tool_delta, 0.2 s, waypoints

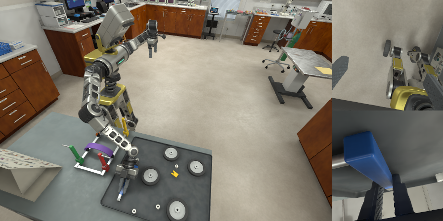R -190 863 313, -19 64 -74, 97 0 -25, 15. L -82 495 1218, 0 100 0, -26 0 -97, 110. Base. Camera 883, 3 67 74, 100 -5 0

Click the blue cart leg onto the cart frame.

R491500493500500500485 B500500500
